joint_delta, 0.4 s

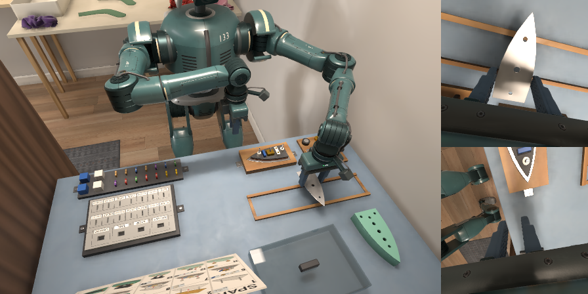R joints 97 10 -86 102 -81 94 3, 360 39 151, -1 0 -100, 100 0 -1, 23. L joints 88 37 -91 73 90 -87 36, 565 239 68, 0 -1 -100, 0 -100 1, 55. Torso joints 372. Base. Camera 952 -147 743, -65 15 -74, 23 97 0

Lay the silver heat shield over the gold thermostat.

R502500493501500493500500 L502500501500501497500493 T503 B500500500
